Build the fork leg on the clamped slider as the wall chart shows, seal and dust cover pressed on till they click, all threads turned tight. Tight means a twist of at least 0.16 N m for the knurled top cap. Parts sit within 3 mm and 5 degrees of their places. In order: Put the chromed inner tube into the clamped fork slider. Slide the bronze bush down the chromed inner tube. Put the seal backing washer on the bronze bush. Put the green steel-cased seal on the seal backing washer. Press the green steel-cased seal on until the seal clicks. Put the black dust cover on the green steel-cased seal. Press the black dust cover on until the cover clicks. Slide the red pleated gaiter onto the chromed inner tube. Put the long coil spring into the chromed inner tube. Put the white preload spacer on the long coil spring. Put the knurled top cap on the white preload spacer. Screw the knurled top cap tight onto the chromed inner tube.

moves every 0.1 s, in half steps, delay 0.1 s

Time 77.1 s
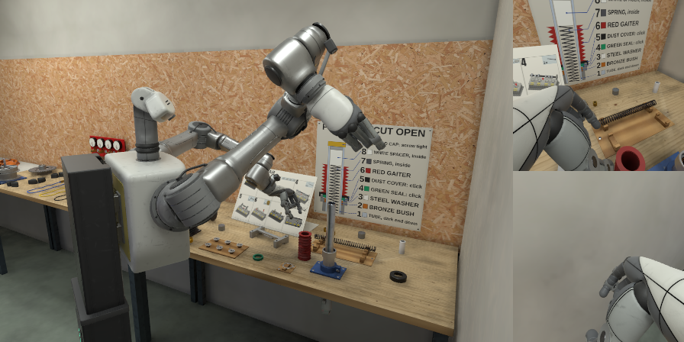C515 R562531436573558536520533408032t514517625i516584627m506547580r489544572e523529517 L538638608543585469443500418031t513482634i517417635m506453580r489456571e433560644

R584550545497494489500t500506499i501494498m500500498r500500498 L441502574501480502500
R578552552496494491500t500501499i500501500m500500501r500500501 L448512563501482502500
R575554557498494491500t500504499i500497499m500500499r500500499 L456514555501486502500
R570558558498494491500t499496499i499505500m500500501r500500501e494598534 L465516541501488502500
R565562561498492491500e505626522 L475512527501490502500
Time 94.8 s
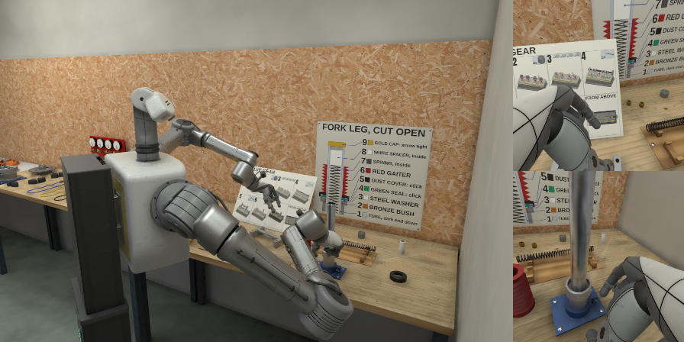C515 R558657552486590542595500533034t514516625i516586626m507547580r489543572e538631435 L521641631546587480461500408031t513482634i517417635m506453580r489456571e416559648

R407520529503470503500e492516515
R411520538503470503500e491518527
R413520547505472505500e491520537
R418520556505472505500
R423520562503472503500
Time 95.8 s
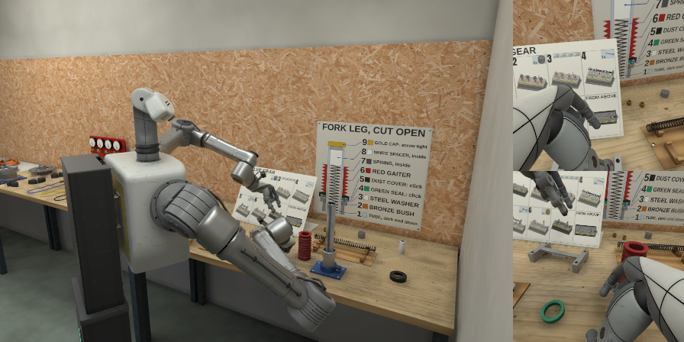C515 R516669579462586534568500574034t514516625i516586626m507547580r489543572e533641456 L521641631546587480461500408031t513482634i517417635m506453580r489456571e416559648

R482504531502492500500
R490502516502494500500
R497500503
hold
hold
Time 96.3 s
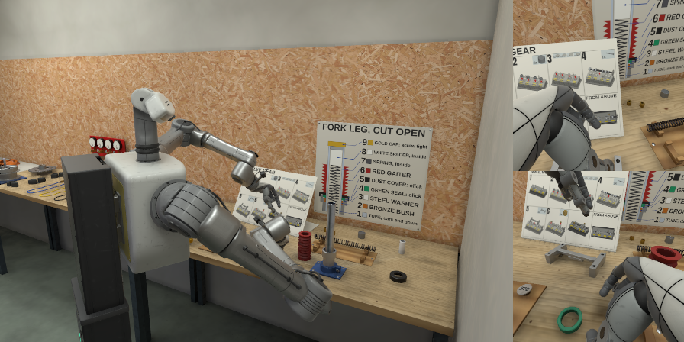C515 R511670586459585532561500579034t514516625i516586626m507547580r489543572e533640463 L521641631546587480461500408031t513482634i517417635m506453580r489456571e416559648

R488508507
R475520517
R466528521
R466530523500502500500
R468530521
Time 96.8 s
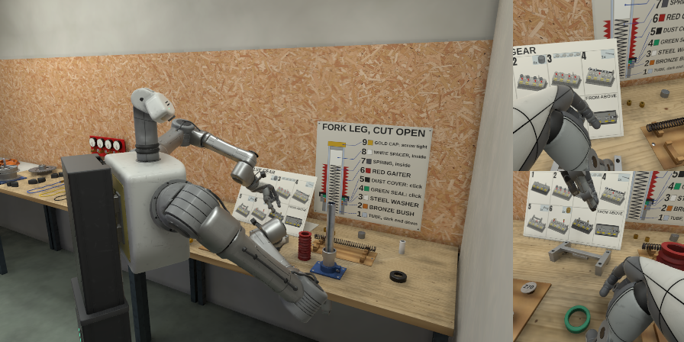C515 R507674589459585532562500579034t514516625i516586626m507547580r489543572e530644466 L521641631546587480461500408031t513482634i517417635m506453580r489456571e416559648

R475532517
R483528510
R491522504
R496512501
hold
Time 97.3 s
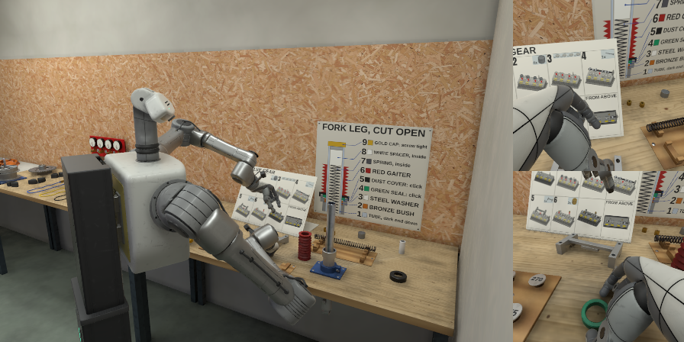C515 R501682594459585533562500578034t514516624i516586626m507547580r489543572e523649470 L521641631546587480461500408031t513482634i517417635m506453580r489456571e416559648

hold
hold
Rt501503498i500496497
Rt501504498i500495497
Ri500495498
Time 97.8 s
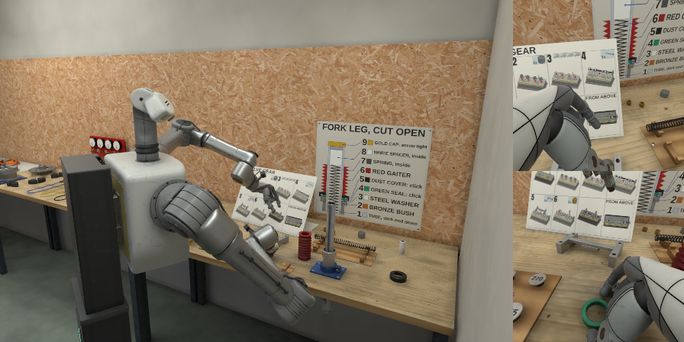C515 R501682594459585532562500578033t514516623i517584625m507547580r489543572e523649470 L521641631546587480461500408031t513482634i517417635m506453580r489456571e416559648

Rt500504500i500496500
Ri501495500
Rt501504500i501495500
Rt500500501i500499500
Rt500503500i500497499m500500499r500500499
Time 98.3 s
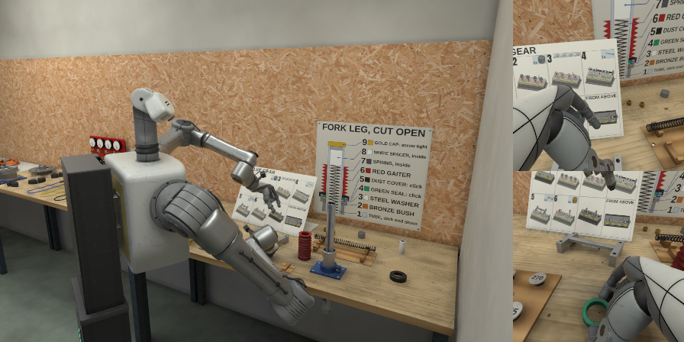C515 R501683594459585532562500578026t515520622i517577624m507547580r489543572e523649470 L521641631546587480461500408031t513482634i517417635m506453580r489456571e416559648

Rt500508499i501492497m500500496r500500497
Rt501512498i502488496
Rt501512498i502490497m500500497r500500497
Rt501513498i502489497m500500497r500500497
Rt501513498m500500497r500500497
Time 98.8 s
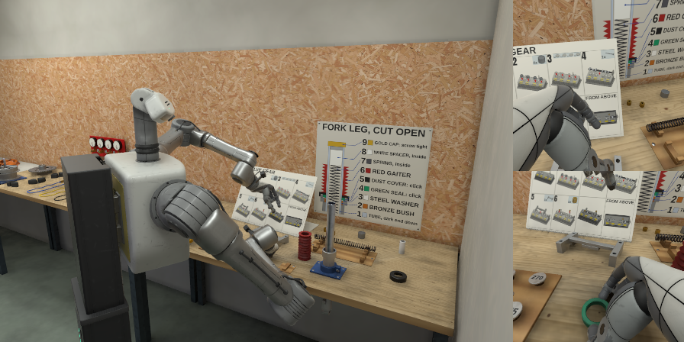C515 R501683594459585532562500578024t515521622i517575623m507547576r489543568e523649470 L521641631546587480461500408031t513482634i517417635m506453580r489456571e416559648

Rt500512498m500500497r500500497
Rt500510499i501490497m500500497r500501497
Rt500506499i500494498m500500497r500501497
Rt500505500i500495499m500500497r500501497
R501484496t500505500m500501497r500501498e514488503
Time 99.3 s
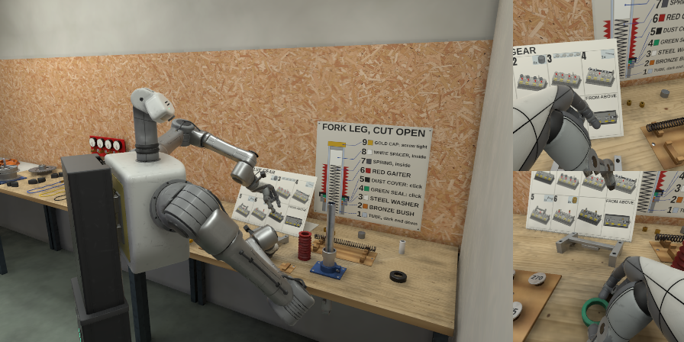C515 R501683594459585533562500578024t515522622i517576623m507547571r489544563e523649470 L521641631546587480461500408031t513482634i517417635m506453580r489456571e416559648

R501460496i501494499
R508432494500500500500r500502499
R517410490500504500500
R527398484500508500500t501506499i501494498
R534396479500510500500t501508499i501493498e543452500
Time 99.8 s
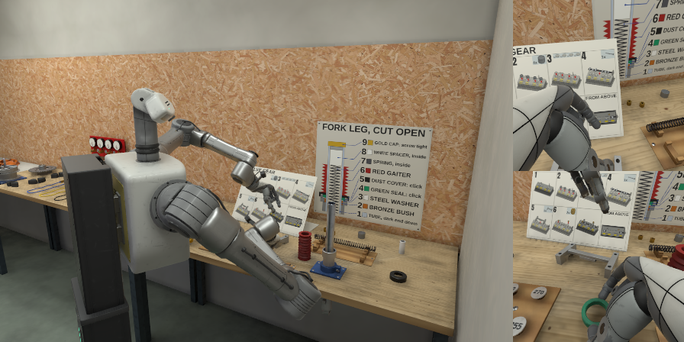C515 R503670593460585533563500577025t515521622i517576624m507548568r489546561e528644471 L521641631546587480461500408031t513482634i517417635m506453580r489456571e416559648

R541398475500510500500t501509498i501491497e546446497
R545400474500512500500t501510498i501490497e542448496
R550402473500514500500t501511498i502489497e538450495
R552402472500516500500t501512498i502488496e538446495
R553404470500516500500t501512498m500500499
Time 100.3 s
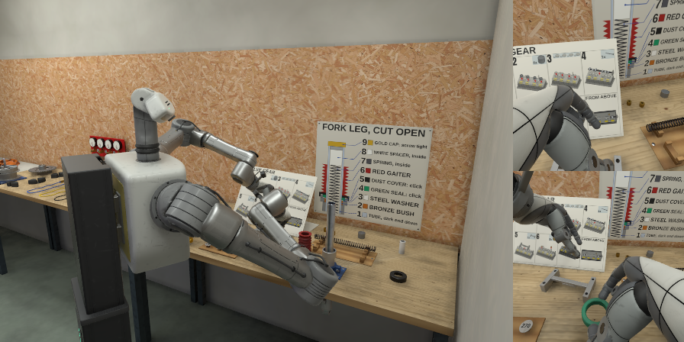C515 R515644587464585538572500570024t515522622i517576624m507548568r489547561e539632469 L521641631546587480461500408031t513482634i517417635m506453580r489456571e416559648

R555406468500516500500t501512498
R559410467498518500500t501512498r500500499
R562412466498518500500t501512498
R567418463500520500500t501512498
R572424460500522500500t501510498i502490497
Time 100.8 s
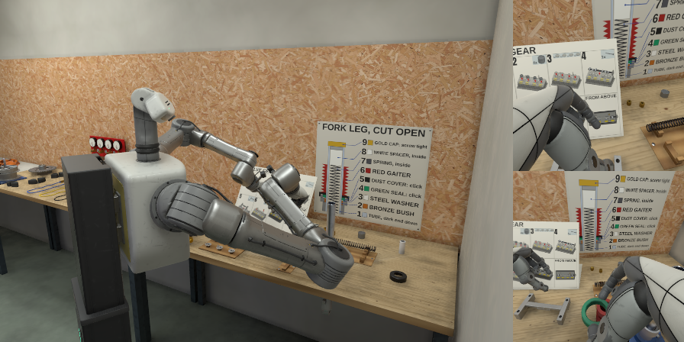C515 R530619579470585543582500557024t515522622i517575624m507548567r489547560e548618466 L521641631546587480461500408031t513482634i517417635m506453580r489456571e416559648

R576430457500522500500t501509498i501491497e524448471
R581440454500524500500t500505499i500495498
R586454453500524500500r500500501
R588470451500524500500m500500501
R585486455499524498500
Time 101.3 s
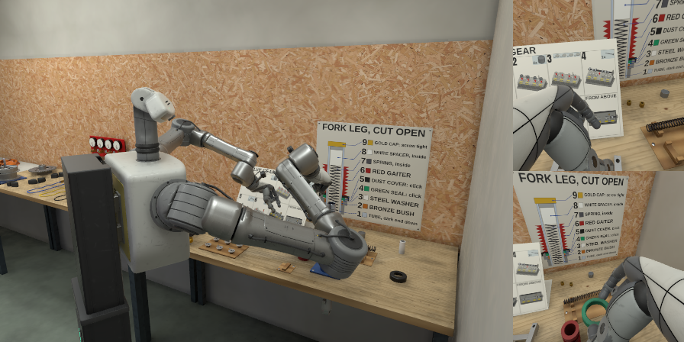C515 R552603568479585548592501539025t515521622i517576623m507548567r489546560e553606458 L521641631546587480461500408031t513482634i517417635m506453580r489456571e416559648

R576504459499522498500
R559514467500518498500t501507499i501493498
R543516474500514500500t501505499i501494499
R527512484500510500500
hold
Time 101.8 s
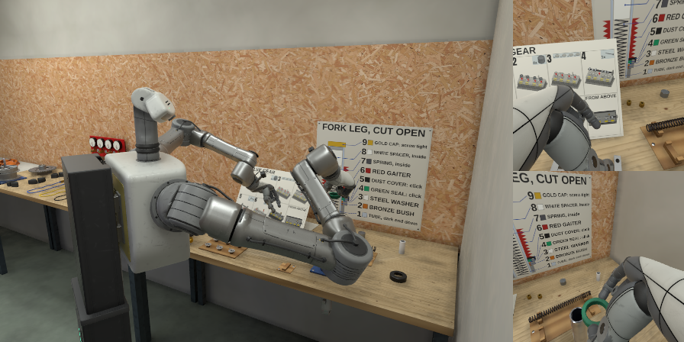C515 R571603559488585551598500522025t515521622i517576623m507548568r489547561e553606449 L521641631546587480461500408031t513482634i517417635m506453580r489456571e416559648

hold
hold
hold
hold
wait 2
R494502517
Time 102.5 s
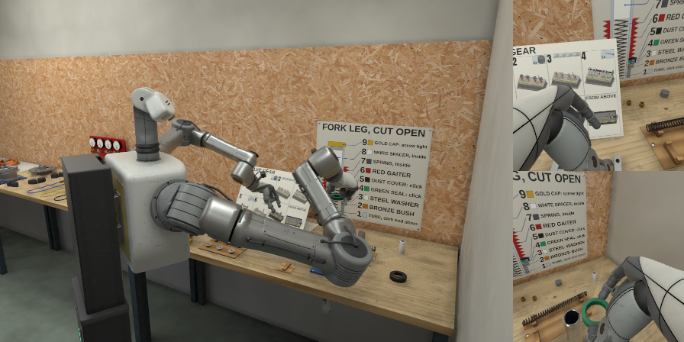C515 R572604558489585551598500520025t515521622i517576624m507548568r489547561e553606449 L521641631546587480461500408031t513482634i517417635m506453580r489456571e416559648

R490506533
R488510542e501502539
R490514543e499502537
R490518533
R494522517
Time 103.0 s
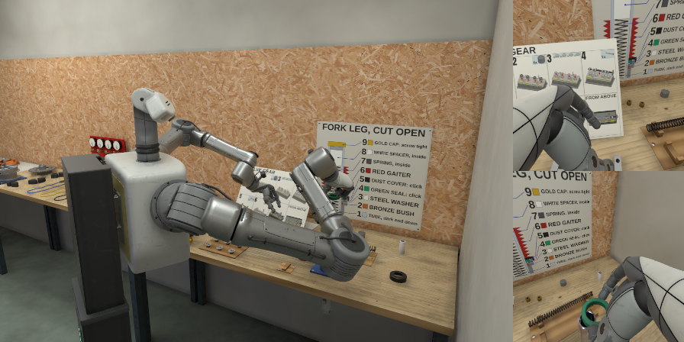C515 R570607566489585551598500520025t515521622i517576624m507548568r489547561e553607456 L521641631546587480461500408031t513482634i517417635m506453580r489456571e416559648

R497526505
R500526500
R499524498
R499522498
R499514498
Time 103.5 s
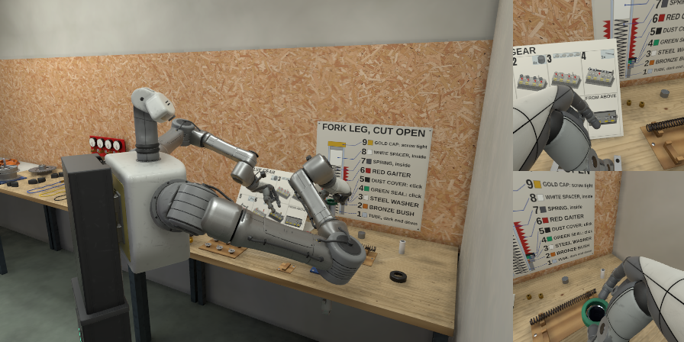C515 R570613569489585551598500520025t515521622i517576624m507548568r489547561e551611458 L521641631546587480461500408031t513482634i517417635m506453580r489456571e416559648

hold
hold
hold
R499520498
R499546498
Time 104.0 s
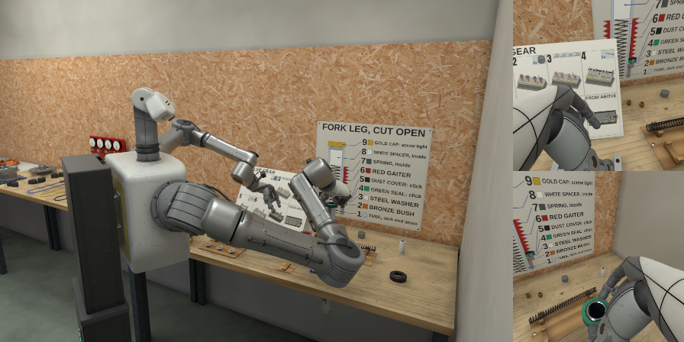C515 R570616569489585551598500520025t515521622i517576624m507548568r489547561e551612457 L521641631546587480461500408031t513482634i517417635m506453580r489456571e416559648

R499566498t501506499
R499576498t501505499e482540488
R499582498e481540487
R499580498t501506500e479542487
R499580498t501505500e476542490
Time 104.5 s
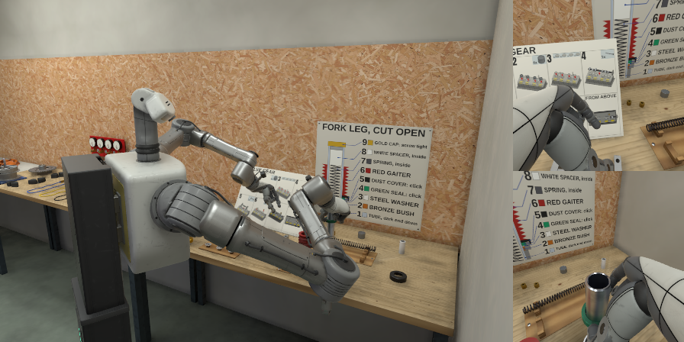C515 R570633569489585551598500520025t515521622i517576624m507548568r489547561e547621454 L521641631546587480461500408031t513482634i517417635m506453580r489456571e416559648

R499580498
R499574498
R499570498
R499554498
R499538498
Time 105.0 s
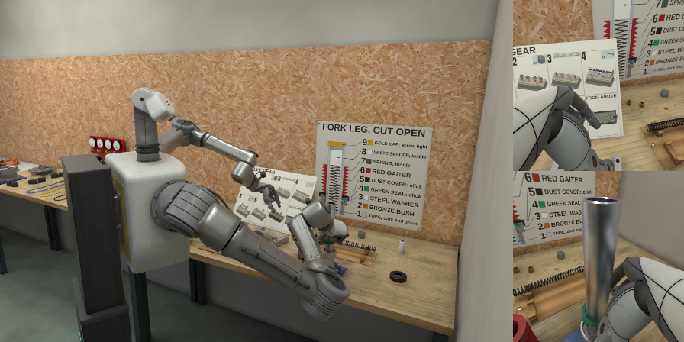C515 R570654569489585551598500520025t515521622i517576624m507548568r489547561e540632451 L521641631546587480461500408031t513482634i517417635m506453580r489456571e416559648

R499520498
hold
hold
hold
hold
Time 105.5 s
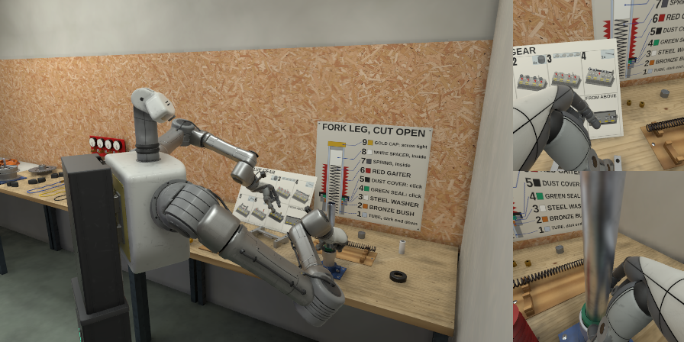C515 R570659569489585551598500520025t515521622i517576624m507548568r489547561e538635451 L521641631546587480461500408031t513482634i517417635m506453580r489456571e416559648

Rt500503500i500497499
Rt500501500i500499500
Rt500499500i500501500
hold
Rt500499500i500501500
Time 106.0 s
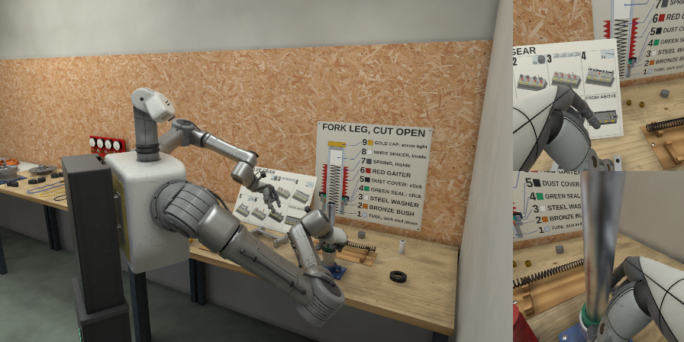C515 R570659569489585551598500520026t515520622i517577624m507548568r489547561e538635451 L521641631546587480461500408031t513482634i517417635m506453580r489456571e416559648

Rt500498500i500501500
Rt499496503i499505500m500500501
Ri499506500m500499506r500498505
Rt500499501m500498508r500499506
Rt500501498m500499508r500499506
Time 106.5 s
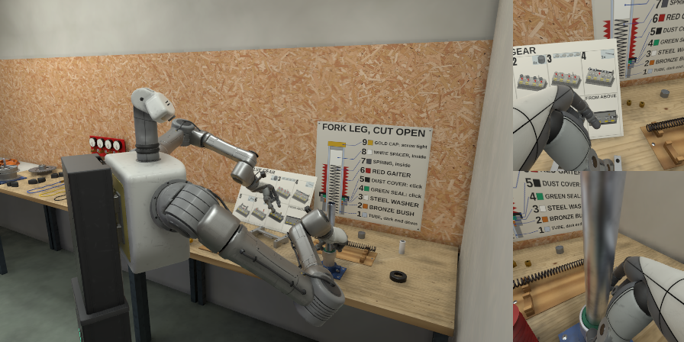C515 R570659569489585551598500520033t514516625i516582624m507548570r489546562e538635451 L521641631546587480461500408031t513482634i517417635m506453580r489456571e416559648

Rm500500505r500499505
Rt500501499m500501503r500498504
R498496500m500500502r500499503
R496492499499500504500
R494490499e509488504
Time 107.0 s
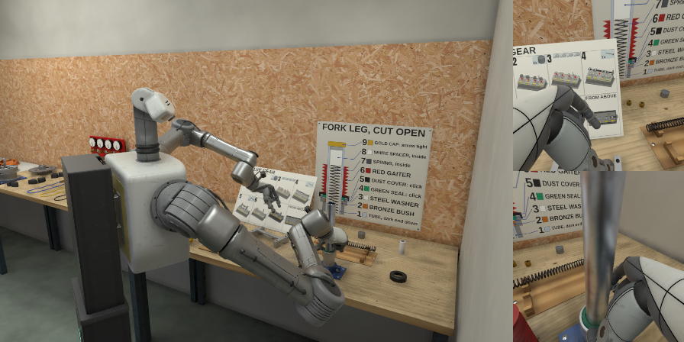C515 R570659569489585551598500520032t514518623i516584624m507547579r489543570e538635451 L521641631546587480461500408031t513482634i517417635m506453580r489456571e416559648

hold
R499498498500500502500
hold
hold
Rt501503499i501496499
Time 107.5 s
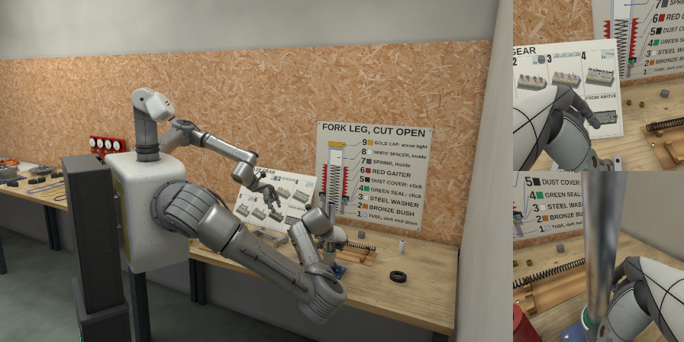C515 R569658569487585551598503520032t514518623i516584624m507547580r489544571e539633451 L521641631546587480461500408031t513482634i517417635m506453580r489456571e416559648

Rt501506499i501494499
Rt502509499
Rt500502500i500495500
Ri500495500
Rt500499500
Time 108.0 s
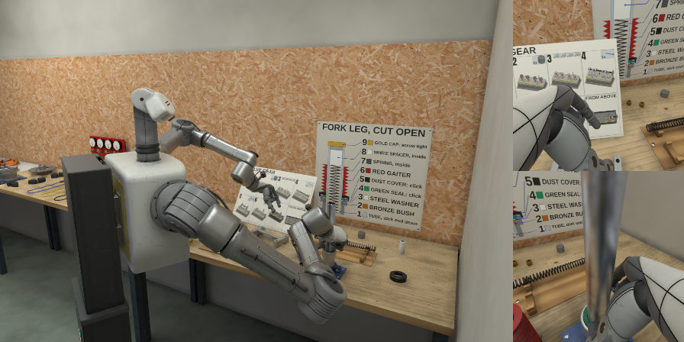C515 R569658569487585551598503520022t515524622i517577623m507547580r489544571e539633451 L521641631546587480461500408031t513482634i517417635m506453580r489456571e416559648

Rt500501500i500500501
Rt501506499i501496499m500500499
Rt501512497i502489496m500500497r500500497
Rt501516496i502484494m500500496
Rt500499501i500501501m500500502r500500501
Rt499497501i499503501
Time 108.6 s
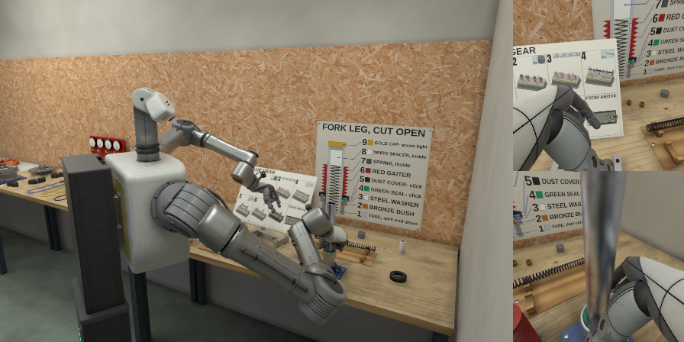C515 R569658569487585551598503520013t516530621i518571623m507547577r489544569e539633451 L521641631546587480461500408031t513482634i517417635m506453580r489456571e416559648

Rt499497501
Ri500501500
Rt500500501
Rt500501500
R499502498i500499500
R499508498
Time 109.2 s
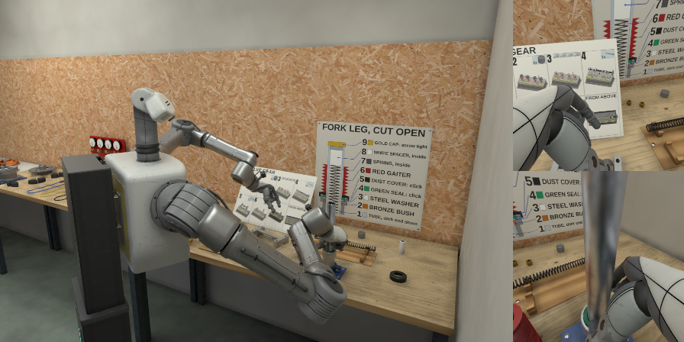C515 R569658569487585551598503520017t516527623i517575624m507547580r489544571e539633451 L521641631546587480461500408031t513482634i517417635m506453580r489456571e416559648

R499514498
R498516500
R498518500
R499524498
R499526498
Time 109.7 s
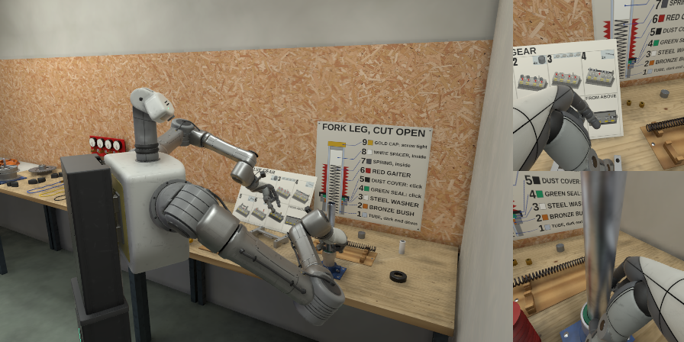C515 R569660569488585551598502520017t516528622i518574623m507547580r489544571e538634451 L521641631546587480461500408031t513482634i517417635m506453580r489456571e416559648

Rt500501500i500498500m500500499
R499524498t500505500i500495500m500500497r500500498
Rt501508499i501492498m500500496r500500497
Rt501513498i502488497r500500497
R499516498t501512498i502488497m500500497r500500497
R499502498t500507500i500493499m500500497r500500497
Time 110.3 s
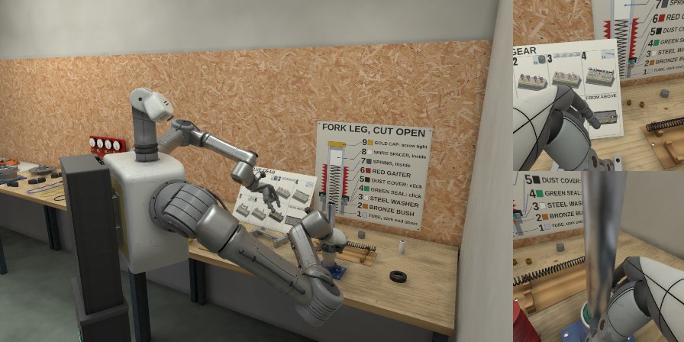C515 R569661569488585551598502520014t516530620i519572621m507547577r489544568e538635451 L521641631546587480461500408031t513482634i517417635m506453580r489456571e416560648

R499492498t500506500m500500497r500500497
R499484498t500504500i500495499m500500497r500501497
R499480498t500503500i501497500m500500497r500501497
Rt500501500i500498500m500500497r500501497
Ri500499500m500501498r500501498
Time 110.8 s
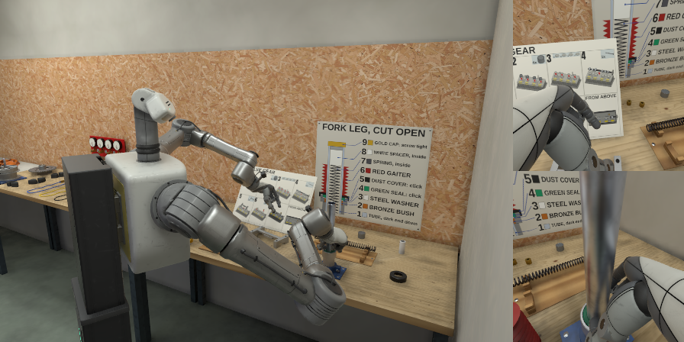C515 R569659569487585550598503520014t516530622i518572622m507547572r489545564e539634451 L521641631546587480461500408031t513482634i517417635m506453580r489456571e416559648

Rt499500500i500499500m500501500r500501501
Rm500500503r500500503
Rt499499501i500501502
Rt498493506i499509508m500500503
Rt496480512i498524512m500500504r500499502
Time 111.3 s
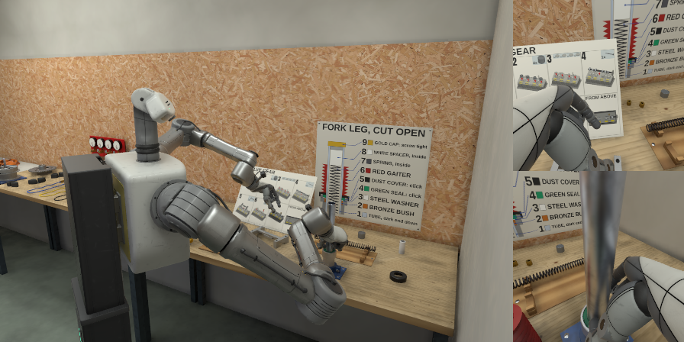C515 R569658569487585551598503520016t516529622i517574624m507547573r489545564e539634451 L521641631546587480461500408031t513482634i517417635m506453580r489456571e416559648

Rt494468510i499533508m500500506r500499504
Rt495471504i500527502m500500506r500499505
Rr500499505
Rt499493499
hold
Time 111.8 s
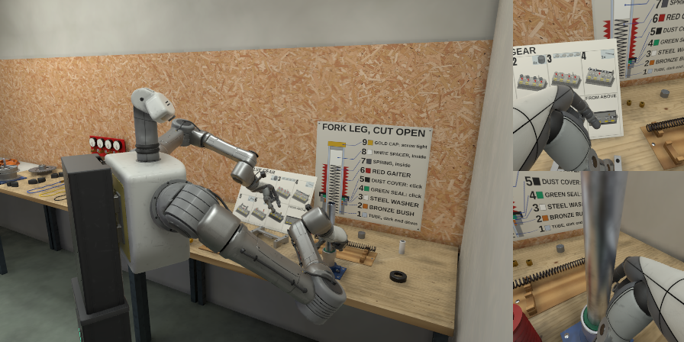C515 R569658569487585551598503520070t509494634i516612634m507547580r489544570e539634451 L521641631546587480461500408031t513482634i517417635m506453580r489456571e416559648

Rt499497499
hold
Rt500499500
hold
hold
hold
